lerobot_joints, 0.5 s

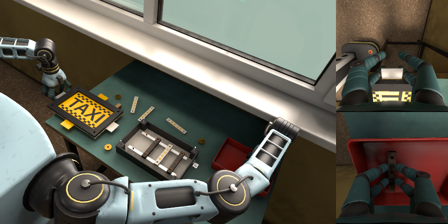R joints 75 52 -73 46 -100 87 82, 554 -501 19, 0 0 -100, -1 100 0, 12, tips 19 -14 130, 19 14 130, -19 14 131, -19 -14 130. L joints 73 78 -85 120 -98 82 43, 395 318 14, 0 0 -100, 100 2 0, 25, tips 19 20 131, 19 -20 131, -19 -20 131, -19 21 131. Torso joints 574. Base. Camera -11 -420 731, 62 32 -72, 55 -83 10
{"right_j1.pos": 74.8, "right_j2.pos": 52.0, "right_j3.pos": -72.7, "right_j4.pos": 45.9, "right_j5.pos": -100.4, "right_j6.pos": 87.4, "right_j7.pos": 82.5, "right_grip.pos": 11, "right_thumb_x.pos": 18.7, "right_thumb_y.pos": -13.7, "right_thumb_z.pos": 130.5, "right_index_x.pos": 18.6, "right_index_y.pos": 14.3, "right_index_z.pos": 130.4, "right_middle_x.pos": -18.6, "right_middle_y.pos": 13.7, "right_middle_z.pos": 130.6, "right_ring_x.pos": -18.6, "right_ring_y.pos": -14.5, "right_ring_z.pos": 130.1, "left_j1.pos": 73.4, "left_j2.pos": 78.2, "left_j3.pos": -84.8, "left_j4.pos": 119.8, "left_j5.pos": -98.4, "left_j6.pos": 82.2, "left_j7.pos": 43.0, "left_grip.pos": 22, "left_thumb_x.pos": 18.8, "left_thumb_y.pos": 20.4, "left_thumb_z.pos": 130.8, "left_index_x.pos": 18.6, "left_index_y.pos": -20.4, "left_index_z.pos": 130.9, "left_middle_x.pos": -18.6, "left_middle_y.pos": -20.3, "left_middle_z.pos": 131.0, "left_ring_x.pos": -18.6, "left_ring_y.pos": 20.7, "left_ring_z.pos": 130.8, "t1.pos": 574.0, "forward.pos": 0.0, "left.pos": 0.0, "turn_left.pos": 0.0}

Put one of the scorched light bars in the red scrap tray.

{"right_j1.pos": 74.8, "right_j2.pos": 51.9, "right_j3.pos": -72.7, "right_j4.pos": 45.8, "right_j5.pos": -100.4, "right_j6.pos": 87.4, "right_j7.pos": 82.4, "right_grip.pos": 24, "right_thumb_x.pos": 18.7, "right_thumb_y.pos": -21.6, "right_thumb_z.pos": 130.4, "right_index_x.pos": 18.6, "right_index_y.pos": 20.5, "right_index_z.pos": 130.6, "right_middle_x.pos": -18.6, "right_middle_y.pos": 21.5, "right_middle_z.pos": 130.8, "right_ring_x.pos": -18.6, "right_ring_y.pos": -20.4, "right_ring_z.pos": 130.2, "left_j1.pos": 73.5, "left_j2.pos": 78.2, "left_j3.pos": -84.7, "left_j4.pos": 119.9, "left_j5.pos": -98.3, "left_j6.pos": 82.2, "left_j7.pos": 43.0, "left_grip.pos": 22, "left_thumb_x.pos": 18.8, "left_thumb_y.pos": 20.6, "left_thumb_z.pos": 130.8, "left_index_x.pos": 18.6, "left_index_y.pos": -20.7, "left_index_z.pos": 130.9, "left_middle_x.pos": -18.6, "left_middle_y.pos": -15.2, "left_middle_z.pos": 129.5, "left_ring_x.pos": -18.6, "left_ring_y.pos": 15.1, "left_ring_z.pos": 129.7, "t1.pos": 574.0, "forward.pos": 0.0, "left.pos": -0.1, "turn_left.pos": 0.0}
